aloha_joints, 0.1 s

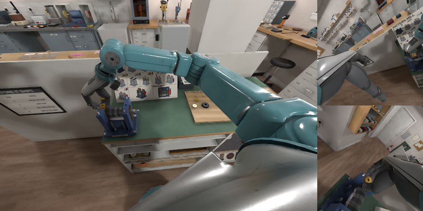R joints 89 22 -75 93 83 -66 2, 497 16 1060, 0 0 -100, 39 92 0, 18, tips 15 29 124, 24 61 125, 7 62 126. L joints 120 48 -57 110 89 -115 59, 413 230 1323, 0 0 -100, -100 0 0, 96, tips 15 12 123, 21 -106 124, 4 -106 125. Torso joints 329. Base. Head -30 48. Camera 129 -39 1383, 58 -33 -74, -50 -87 0
[2.095, 0.832, -0.994, 1.912, 1.555, -2.004, 1.031, 1.00, 0.015, 0.012, 0.123, 0.021, -0.106, 0.124, 0.004, -0.106, 0.125, 1.551, 0.392, -1.308, 1.622, 1.443, -1.146, 0.033, 0.19, 0.015, 0.029, 0.124, 0.024, 0.061, 0.125, 0.007, 0.062, 0.126, 0.329, 0.000, 0.000, 0.000, -0.523, 0.836]

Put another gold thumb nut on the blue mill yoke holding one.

[2.095, 0.831, -0.994, 1.912, 1.555, -2.004, 1.033, 1.00, 0.015, 0.012, 0.123, 0.021, -0.106, 0.124, 0.004, -0.106, 0.125, 1.550, 0.325, -1.317, 1.571, 1.415, -1.134, 0.051, 0.03, 0.017, 0.048, 0.118, 0.022, 0.053, 0.122, 0.006, 0.053, 0.121, 0.329, 0.000, 0.000, -0.001, -0.523, 0.836]
